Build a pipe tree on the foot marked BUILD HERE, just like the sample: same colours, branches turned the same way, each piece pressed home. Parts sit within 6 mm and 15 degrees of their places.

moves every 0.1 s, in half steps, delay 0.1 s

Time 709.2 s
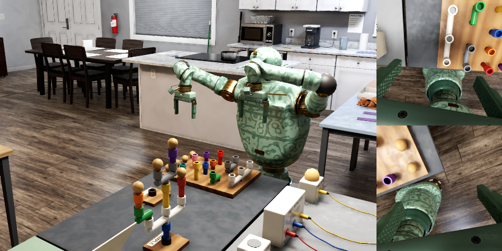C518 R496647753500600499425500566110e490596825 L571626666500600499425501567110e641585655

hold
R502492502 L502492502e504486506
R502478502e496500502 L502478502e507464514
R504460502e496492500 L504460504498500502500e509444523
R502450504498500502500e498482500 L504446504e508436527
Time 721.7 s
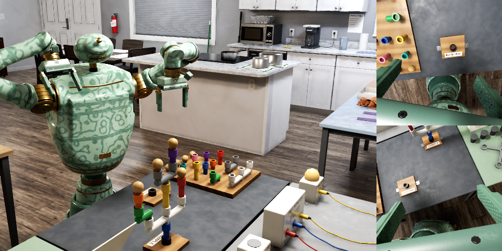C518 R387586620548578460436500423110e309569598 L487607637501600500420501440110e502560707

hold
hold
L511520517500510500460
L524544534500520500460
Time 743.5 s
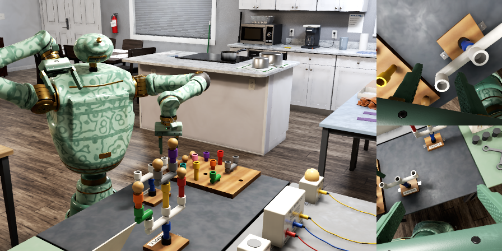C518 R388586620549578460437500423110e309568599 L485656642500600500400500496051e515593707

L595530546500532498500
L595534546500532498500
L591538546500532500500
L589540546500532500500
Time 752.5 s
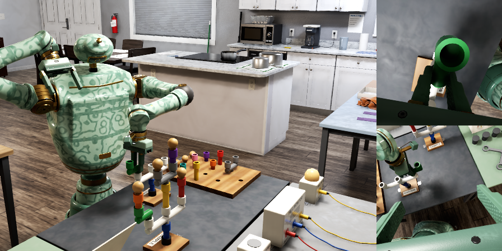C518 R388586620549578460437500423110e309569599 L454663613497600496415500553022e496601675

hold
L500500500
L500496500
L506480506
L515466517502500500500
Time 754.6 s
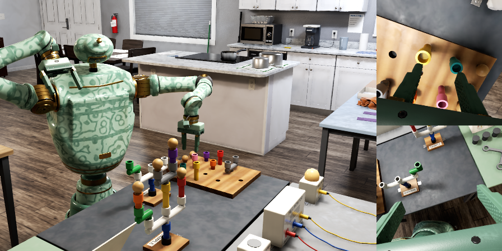C518 R388586620549578460437500423110e309569599 L506664674499600498411500545051e519602746

L573514585502494498500
L573514585
L571514583502496498500
L571516583502496498500
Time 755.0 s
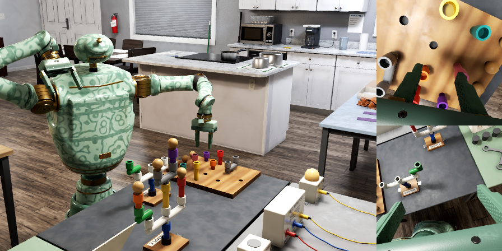C518 R388586620549578460437500423110e309569599 L521667692499600499409500542051e513604764

L571520583502496498500
L569522579502496498500
L556524564
L539524547500498498500
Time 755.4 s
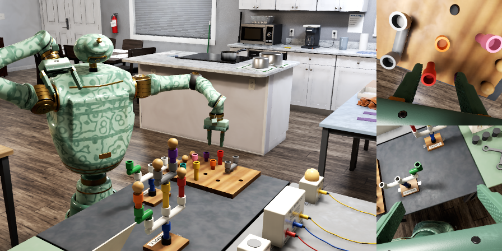C518 R388586620549578460437500423110e309569599 L536671709500600500408500539051e508605774

L519514523
L505504508
L500500500
hold
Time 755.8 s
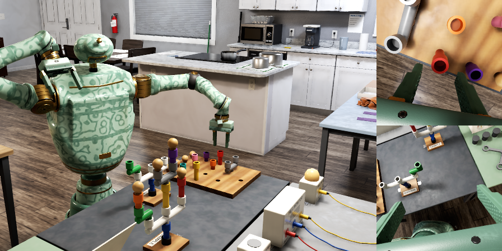C518 R388586620549578460437500423110e309569599 L541675715500600500408500539051e506605776

hold
L498504500
L498526500
L496550500
L498562498
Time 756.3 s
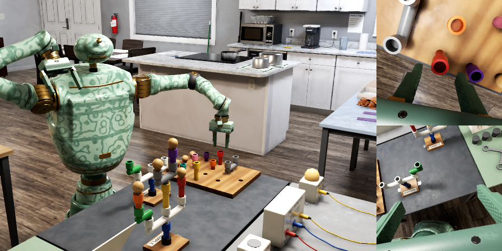C518 R388586620549578460437500423110e309569599 L541677715500600500408500539051e506605776

L500558500
L500536500
L498512500
L498500500
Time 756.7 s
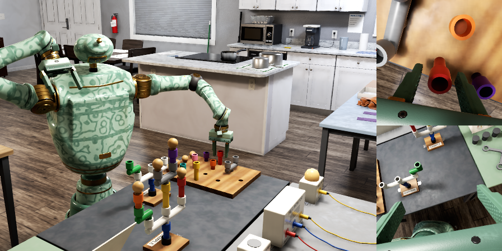C518 R388586620549578460437500423110e309569599 L541688715500600500408500539051e508606773

L500498502500500500460
L500500500500500500460
L500500500500500500460
L498500500500500500490
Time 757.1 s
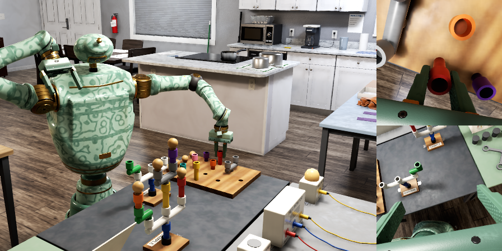C518 R388586620549578460437500423110e309569599 L541688715500600500408500539029e508606773

L500494500500500500490
L500468500500500500490
L498438498
L487412487
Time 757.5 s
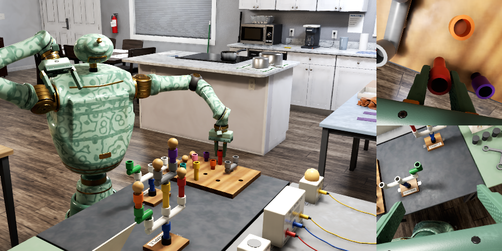C518 R388586620548578460437500423110e309569599 L541686715500600500408500539029e508606774

L472402472
L457408457
L443418444500500502500
L434432436
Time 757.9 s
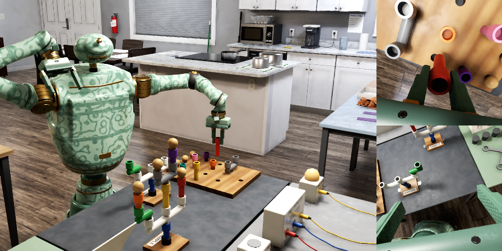C518 R388586620549578460437500423110e309569599 L535667710501600500408501539029e507604775

L428442429
L425450425e532488444
L423456423e534478434
L423462423e531478426
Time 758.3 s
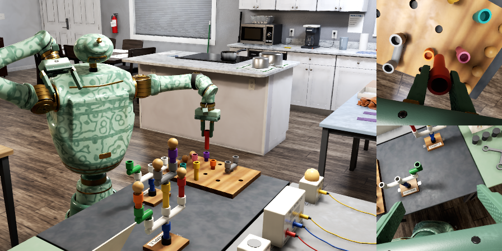C518 R388586620548578460437500423110e309568599 L521655695501600500408501539029e512603767

L421468423
L419472421
L419476421
L419480421
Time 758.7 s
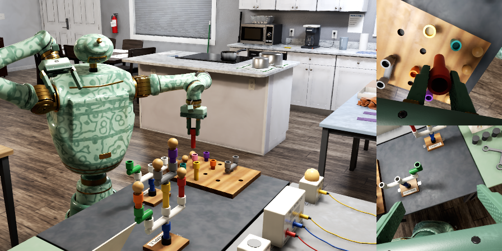C518 R388586620548578460437500423110e309569599 L505648679501600500408501538029e518598750

L419484421
L417488418
L419494421
L432506435
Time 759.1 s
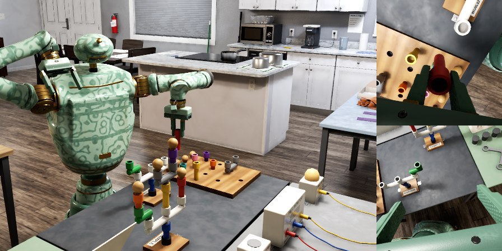C518 R388586620548578460437500423110e309569599 L489644662501600500408501538029e519593727

L451516453
L474512474
hold
L500500500500500502500
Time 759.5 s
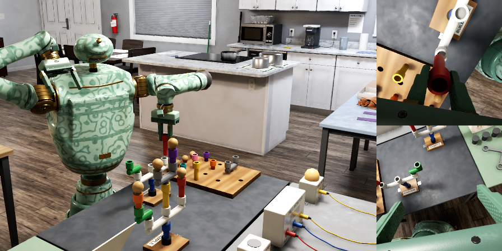C518 R388586620548578460437500423110e309569599 L478646652501600500408501538029e517591712

hold
L500500500
hold
L496508502
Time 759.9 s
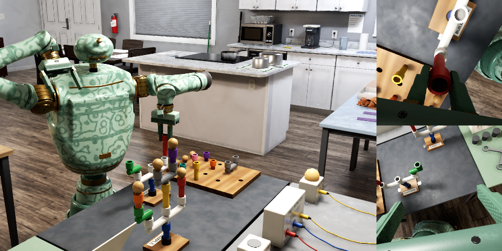C518 R388586620549578460437500423110e309569599 L478646652500600500408500538029e517592712

L494514504
L494518504
L498516502
L500514500
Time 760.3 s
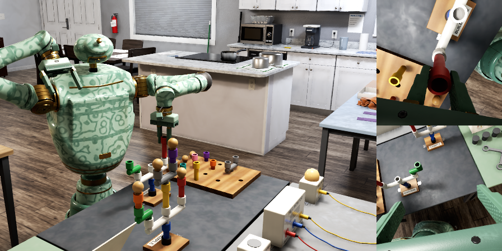C518 R388586620549578460437500423110e309569599 L477649652500600500408500539029e517593712

L500512500
L500508500
hold
hold
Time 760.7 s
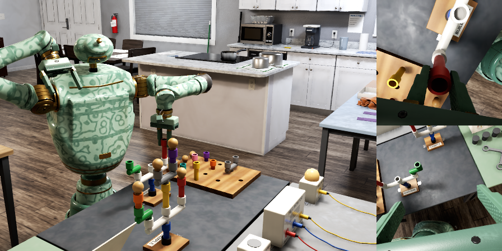C518 R388586620549578460437500423110e309569599 L477652652500600500408500539029e517595712

L500510502
L500520500
L498526500
L498526500
L500524502
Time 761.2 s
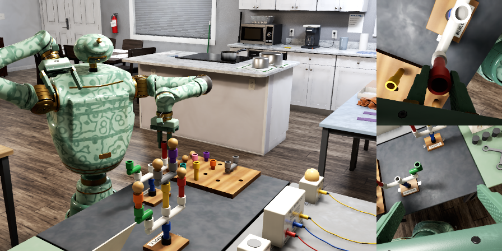C518 R388586620549578460437500423110e309569599 L477655652500600500408500538029e517597711

L500530500
hold
hold
L500516500
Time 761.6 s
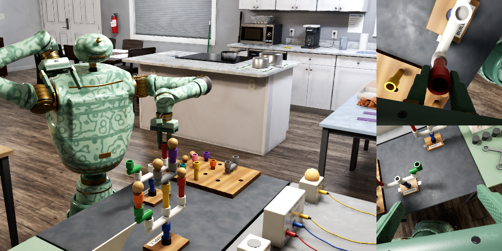C518 R387586621549578460437500423110e309569599 L477655652500600499408501538029e517598712

L500506500
L500500500
L500498500
hold
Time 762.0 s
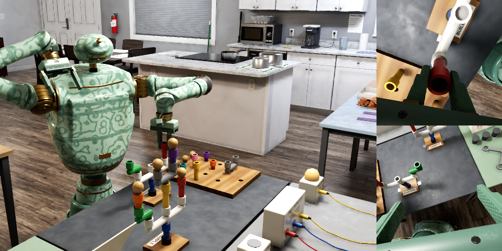C518 R387586620549578460437500423110e309569599 L477655652500600500408500539029e517597712

L500498500
L500498500500500500500
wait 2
L500498500500500500521
hold
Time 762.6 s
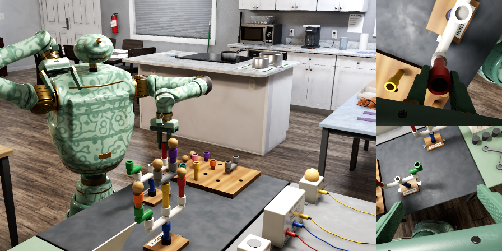C518 R388586620549578460437500423110e309569599 L477655652500600500408500539029e517597712

hold
hold
L500494502
L500472502
L504448502
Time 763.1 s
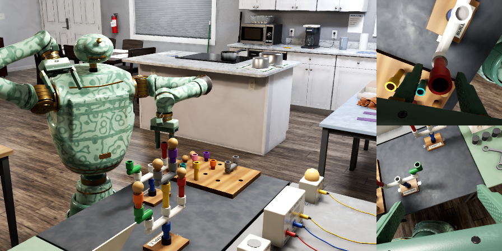C518 R388586620549578460437500423110e309569599 L477655652500600500408500539050e517597712

L517428509
L535426516
L558458530
L576500537
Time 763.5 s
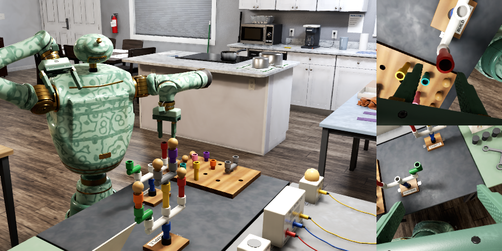C518 R387586620549578460437500423110e309569599 L481642654500600499408501538050e517589716

L582536539
L578556537
L568568534
L562574532
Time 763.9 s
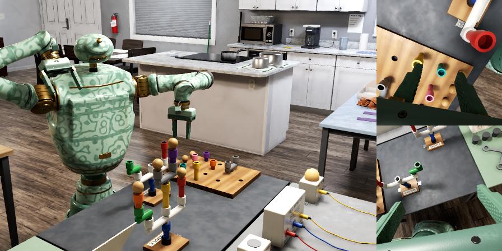C518 R388586620549578460437500423110e309569599 L497647661500600500408500539050e520595730

L556580528
L549582523
L533574516
L517556509
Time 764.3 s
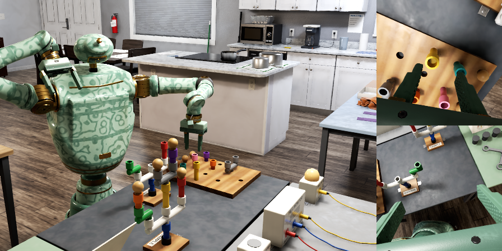C518 R388586620549578460437500423110e309569599 L509663667500600500408500539050e520604738

L506530504
L502510502
hold
hold
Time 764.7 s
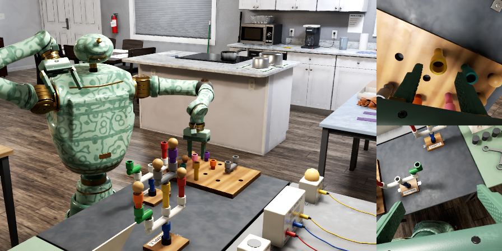C518 R388586620549578460437500423110e309569599 L511671669500600500408500539050e520608740

L500524500
L502552500
L502564502
L500556500
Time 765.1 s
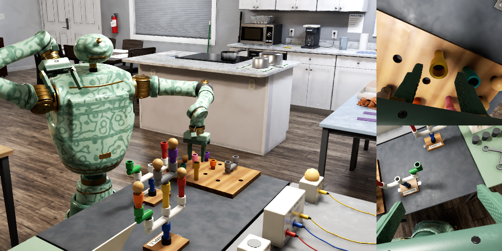C518 R388586620549578460437500423110e309569599 L511676668500600500408500539050e519610739

L498534500
L500512502
hold
L500498500500500500460
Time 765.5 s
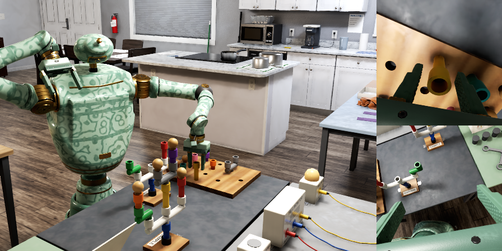C518 R388586620549578460437500423110e309569599 L511684668500600500408500539050e519613738

L500500500500500500460
L500500500500500500460
L500500502500500500490
L500494500500500500490
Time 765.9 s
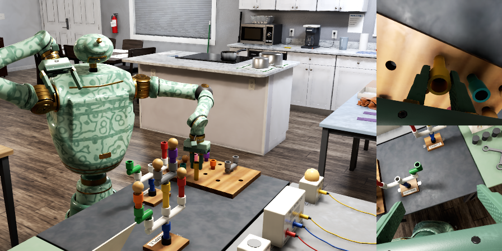C518 R388586620549578460437500423110e309569599 L511684668500600500408500539029e519613738

L500468500500500500490
L498436500
L494408498
L489394491
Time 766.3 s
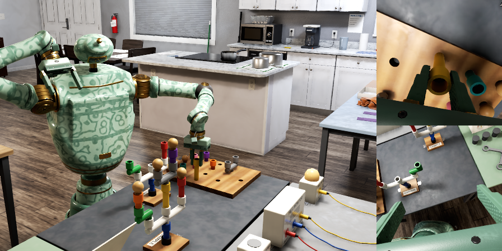C518 R388586620549578460437500423110e309569599 L511678668500600500408500539029e519611739

L479388485
L469390478
L460394471
L454398465
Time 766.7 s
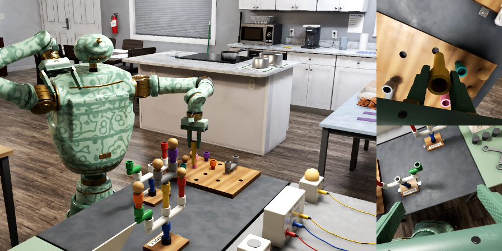C518 R388586620549578460437500423110e309569599 L508656666500600499408500539029e520602737

L446406460
L439412456
L431422449
L427430445
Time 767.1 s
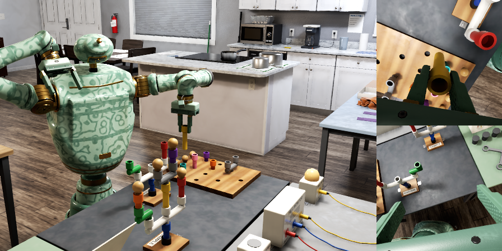C518 R388586620548578460437500423110e309569599 L497636657500600500408500539029e519590726

L422444441
L416458438
L412486436
L416516438
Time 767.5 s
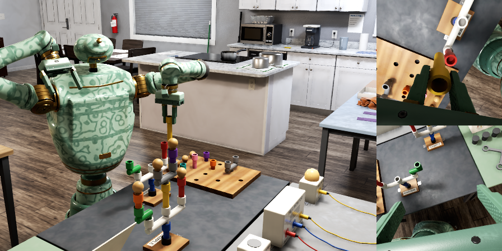C518 R388586620548578460437500423110e309569599 L481624645500600500408500538029e512578709

L431556449
L450584463
L471586480
L486572493
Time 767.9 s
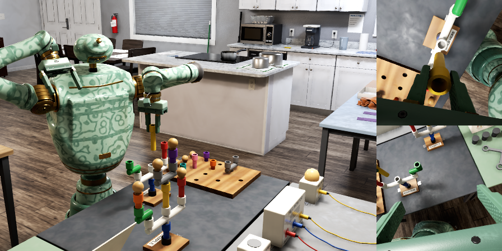C518 R387586620549578460437500423110e309569599 L466633634501600500408501538029e506581694

L496542500
L500516502
hold
hold
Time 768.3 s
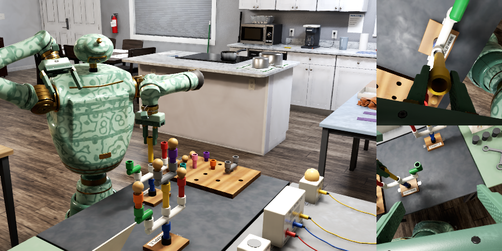C518 R388586620549578460437500423110e309569599 L465643633500600500408500539029e507587691

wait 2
L504506498
L506512496
L504516498
L500514500
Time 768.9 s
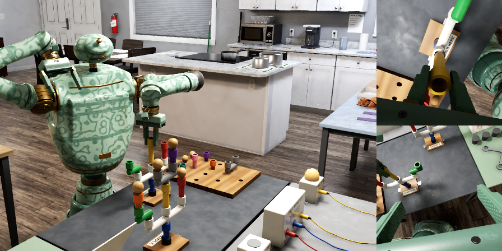C518 R388586620549578460437500423110e309569599 L465644633500600500408500539029e507588691

L500514502
L500512502
L500508500
hold
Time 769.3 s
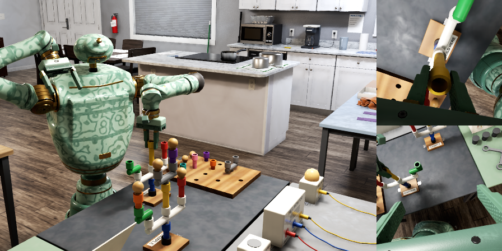C518 R387586620549578460437500423110e309569599 L466647633500600500408500539029e508590691

hold
hold
L500510500
L500520500
L500526500
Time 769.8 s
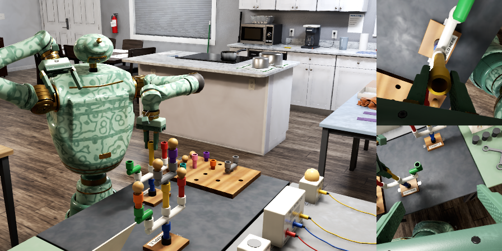C518 R388586620549578460437500423110e309569599 L465648633500600500408500538029e508591691

L500526502
L500522502
L500526502
L502528500
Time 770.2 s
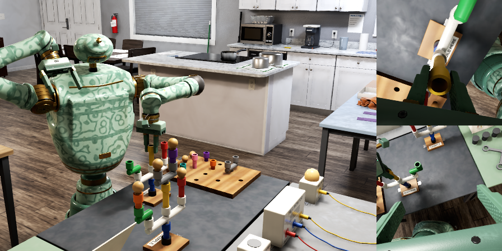C518 R387586621549578460437500423110e309569599 L465651633501600499408501539029e508593691

L502526500
L502516500
L502506500
L502502500
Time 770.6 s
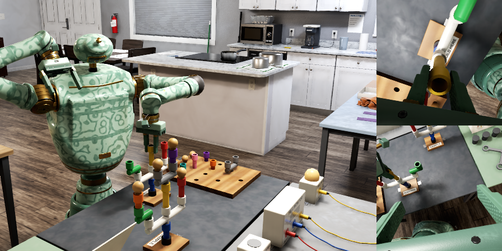C518 R387586621549578460437500423110e309569599 L465651633501600499408501539029e508593691

L502498500
hold
hold
L500500500500500500500
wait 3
L500500500500500500521
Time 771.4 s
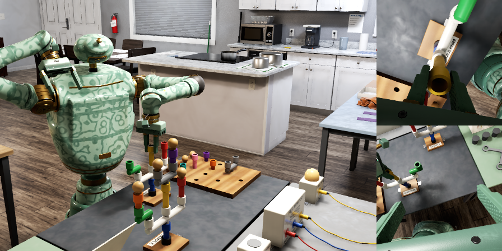C518 R388586620549578460437500423110e309569599 L465651633500600499408501539029e508593691

hold
hold
hold
L500496502
L502476502502500500500
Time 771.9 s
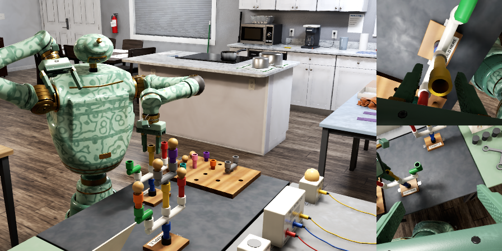C518 R388586620549578460437500423110e309569599 L465651633500600499408501538050e508593691

L504448504
L521436521
L543440545
L564464564
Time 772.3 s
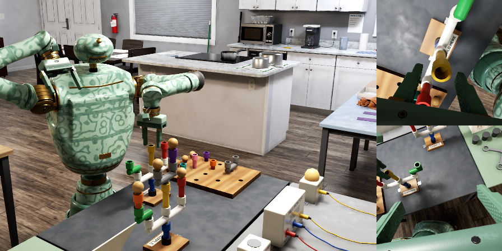C518 R387586620549578460437500423110e309569599 L467643634501600500408501538050e508587693

L573492575
L575514577
L573526575
L573536575
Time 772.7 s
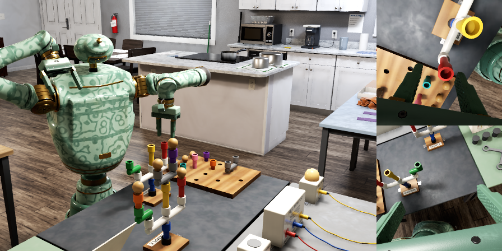C518 R388586620549578460437500423110e309569599 L481640648500600499408500538050e516587712

L571540575
L571542573
L570546571
L568550571
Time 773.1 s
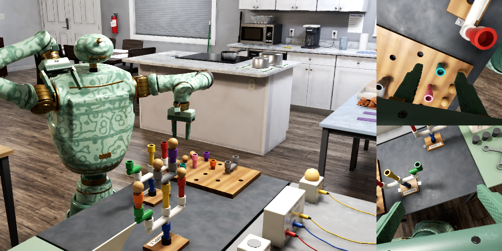C518 R388586620549578460437500423110e309569599 L496648664500600500408500539050e520595732

L568550571
L566550568
L566552566
L564556566
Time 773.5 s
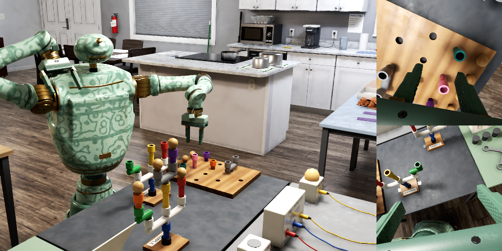C518 R388586620549578460437500423110e309569599 L510658678500600500408500539050e518602750

L564558566
L562560564
L560562560
L549558551
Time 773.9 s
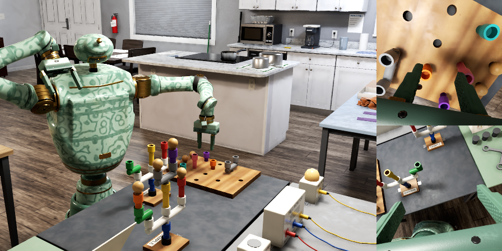C518 R388586620549578460437500423110e309569599 L523670692499600500408499539050e514606763

L536548536
L519530519
L508512507
hold
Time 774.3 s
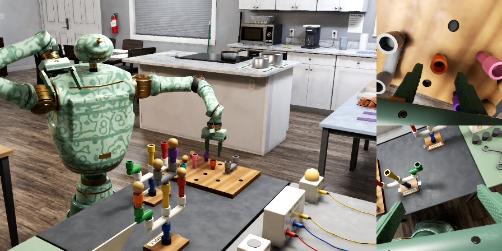C518 R388586620549578460437500423110e309569599 L531681700499600500408499539050e512607767

hold
L498498500
hold
hold
L498500500
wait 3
L498526500
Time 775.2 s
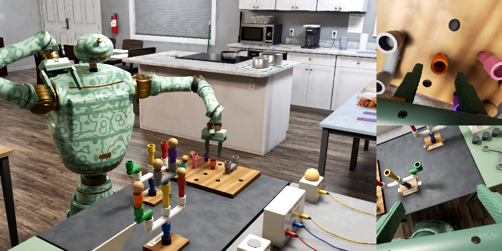C518 R388586620549578460437500423110e309569599 L531681700500600500408500539050e512607767

L498552502
L500564502
L500556500
L500536500
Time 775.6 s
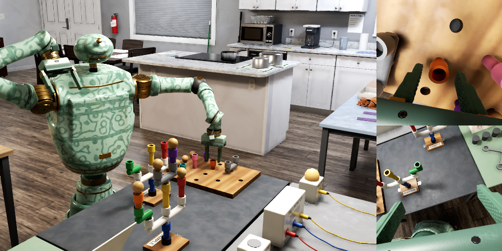C518 R388586620549578460437500423110e309569599 L531690700499600500408499539050e513609765

hold
hold
L498498500498500498460
L498498500500500498460
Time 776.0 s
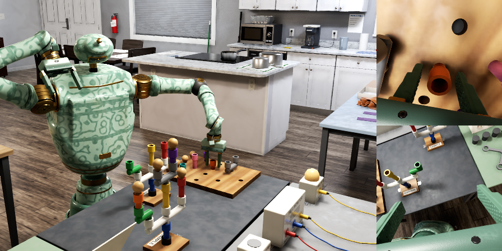C518 R388586620549578460437500423110e309569599 L531694700500600500408500539050e513610763

L500498502500500500460
L500500500500500502490
L500494500500500500490
L498466500500500500490
